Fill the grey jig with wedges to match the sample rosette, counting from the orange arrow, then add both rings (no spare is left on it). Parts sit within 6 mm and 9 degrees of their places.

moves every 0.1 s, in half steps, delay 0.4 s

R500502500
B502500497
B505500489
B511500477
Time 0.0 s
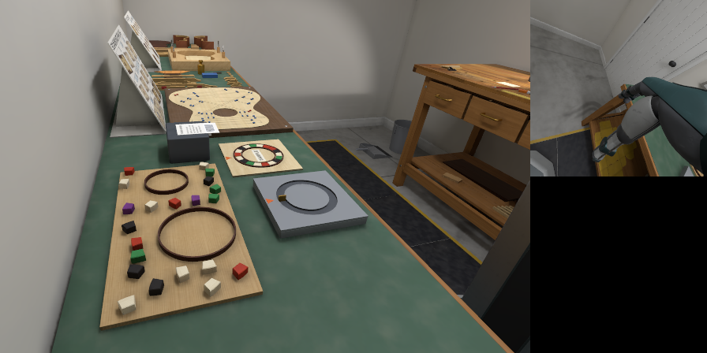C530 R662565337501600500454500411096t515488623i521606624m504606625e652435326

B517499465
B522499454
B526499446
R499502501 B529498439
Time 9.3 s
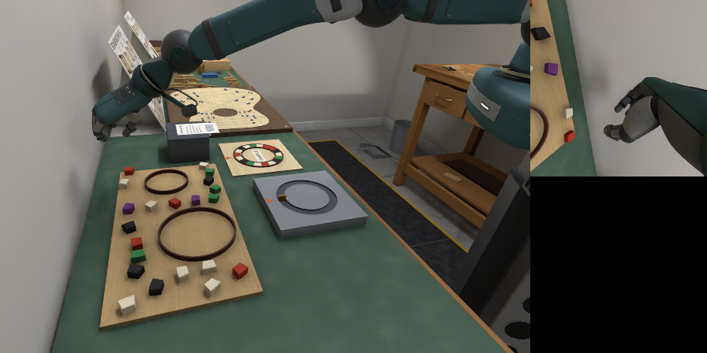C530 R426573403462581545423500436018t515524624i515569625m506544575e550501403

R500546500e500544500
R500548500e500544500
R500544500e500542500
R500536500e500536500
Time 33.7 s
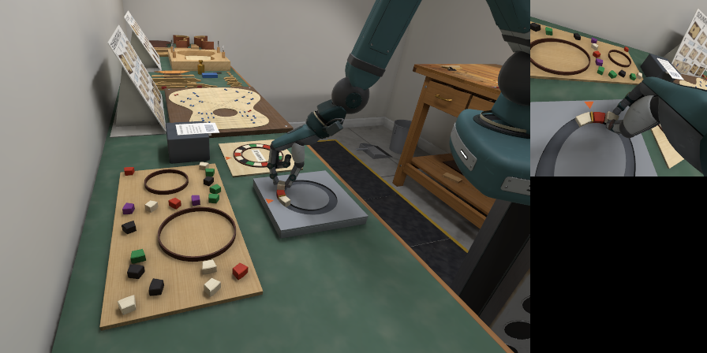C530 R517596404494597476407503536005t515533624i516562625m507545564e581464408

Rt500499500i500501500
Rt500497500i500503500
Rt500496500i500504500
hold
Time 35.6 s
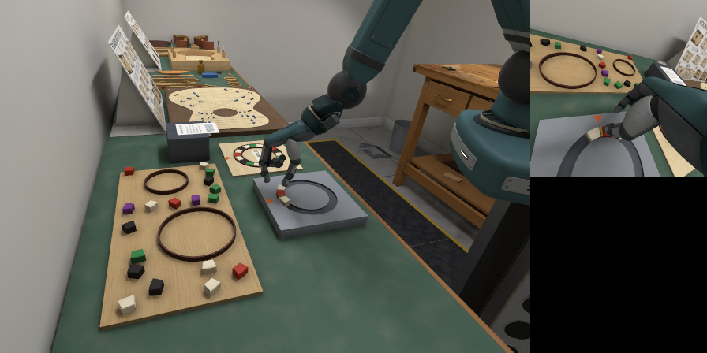C530 R511590396492596472406503534014t515527625i515568626m507543572e583462406

R430502394486496506500
R430504397486498506500
R430504397486498506500
R431504398486498506500
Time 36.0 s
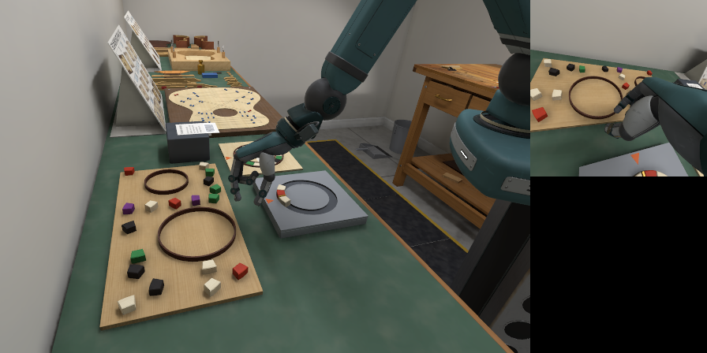C530 R496590374490593464404501529014t515527625i515568626m507543574e578467397

R434506401486500506500
R441514414486500506500
R453522430489500503500
R471528458492500503500
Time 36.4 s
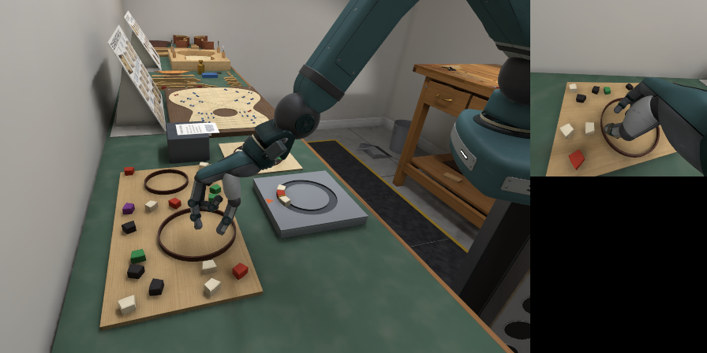C530 R481590352488588455404501527014t515527625i515568626m507543574e571476388

R485528481
R494520494
hold
hold
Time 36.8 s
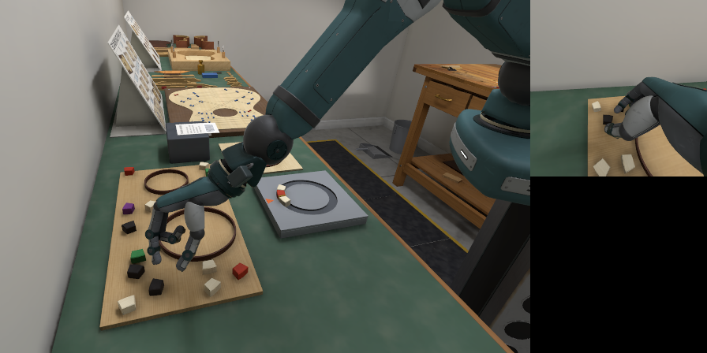C530 R469593334486584447404501526014t515527625i515568626m507543574e564490379

hold
R490512502
R483522500501500499500
R486524500
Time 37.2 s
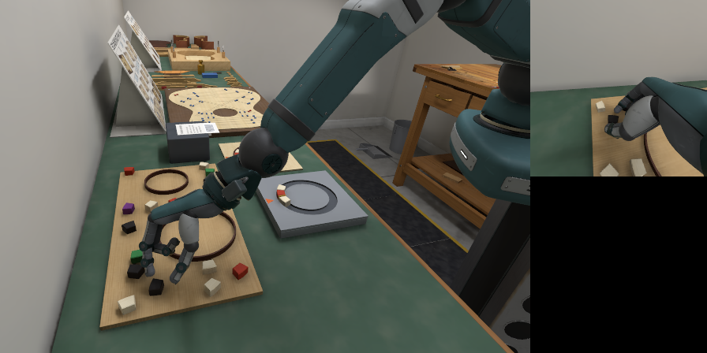C530 R468596333485583446404500526014t515527625i515568626m507543574e563493379

R494520500
R500516503
R499510501t500506500i500493500
hold
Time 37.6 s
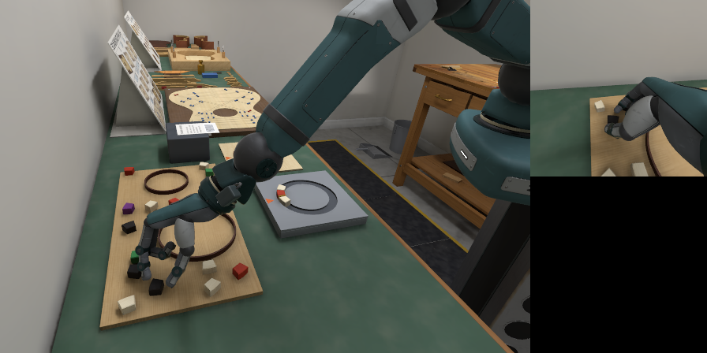C530 R466598333486584447404500526014t515527625i515568626m507543574e562495379

Rt500506500i500493500
Rt500505500i501493500
Rt501503499i501495499m499500499
Rt500507498i501492497m500500497
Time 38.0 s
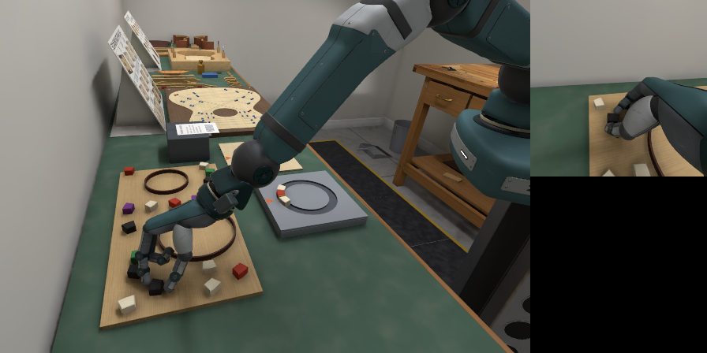C530 R466601333486584447404500527010t515529625i515565626m507543574e561498378

hold
Rt500511497i501491497m500500497
R500498500t501510498m500500497
R501484501m500500497
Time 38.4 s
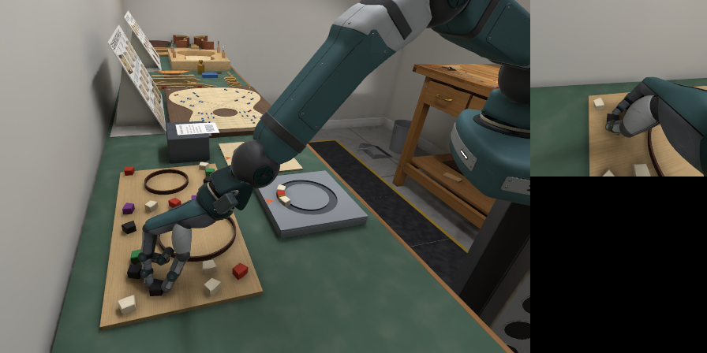C530 R466601333486584447404500527006t515531625i516560626m506544574e561498378

R506466506
R520454528500502500500m500500497
R539454554500506500500
R558468581500508500500
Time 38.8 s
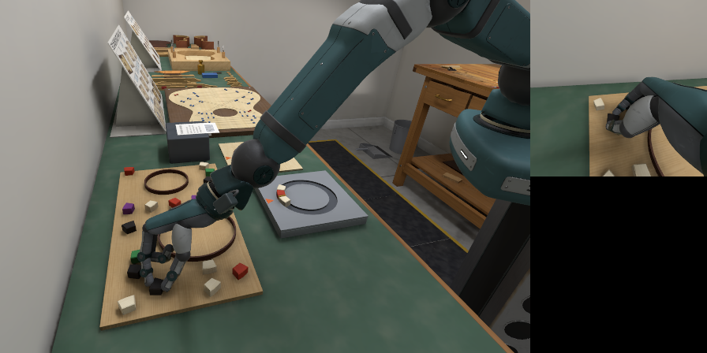C530 R466600333486584447404500527005t515532625i515560626m506544570e561498378

R572486599501510499500m500500497
R579498606501514499500
R579502609501514499500
R579504609501516499500
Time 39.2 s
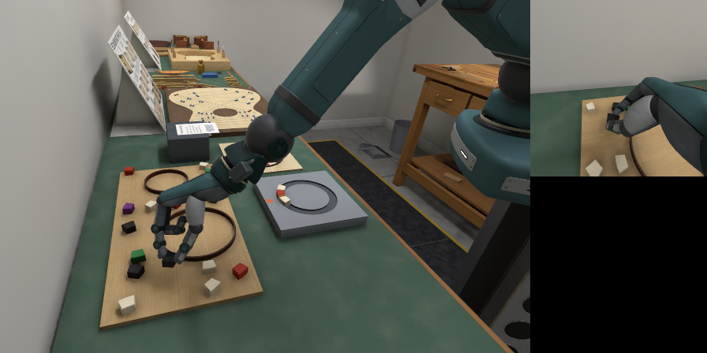C530 R473590344483584448405500531005t515532625i515560626m507544567e567484384

R580504610501516499500
R580504610501518499500
R580504610501520499500
R579504611501522499500
